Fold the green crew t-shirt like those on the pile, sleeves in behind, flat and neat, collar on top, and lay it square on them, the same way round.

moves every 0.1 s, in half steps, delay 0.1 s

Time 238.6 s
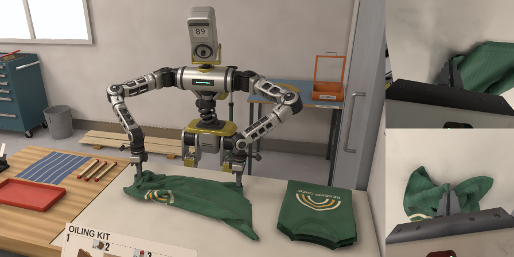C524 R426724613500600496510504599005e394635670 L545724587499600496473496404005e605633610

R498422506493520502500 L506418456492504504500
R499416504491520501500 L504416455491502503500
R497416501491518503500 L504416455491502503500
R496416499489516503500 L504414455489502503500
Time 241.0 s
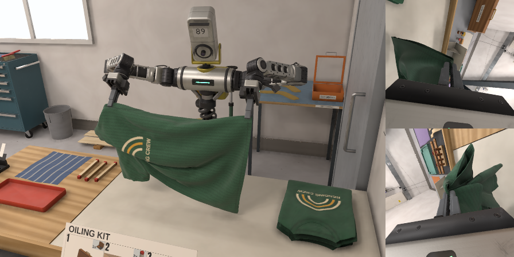C524 R412619575477567429521575563004e394603677 L545619532476567429479426436005e610605616

R484432440470500509500 L488432439470498509500e478488489
R482434439469500511500 L486432439470500509500e475486488
R482434438469500511500 L487434437470500509500
R483436436470500509500e522486471 L487436435470500509500
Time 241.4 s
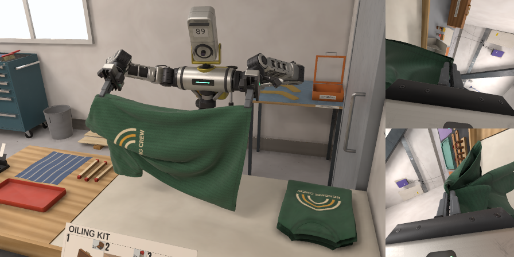C524 R408604563473548417515588546004e397601672 L543604519472548417486412454005e605603613

R482438433470500509500e524490466 L486438432470500509500
R482438433469500511500 L484440432470500509500
R483444436472500510500 L483442434472500510500
R484450440474500508500 L486448439474500508500
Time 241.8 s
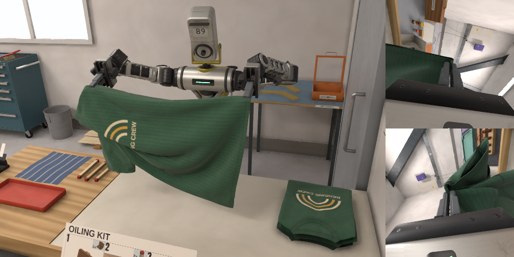C524 R405590548470527408509596526004e402600664 L540591504470527409492404474005e597602609

R486456445477500507500 L488456446477500507500
R486462451479502508500 L488462452479500508500
R488468460481502507500 L490470459483498507500
R491474468486500504500 L492476466486498504500
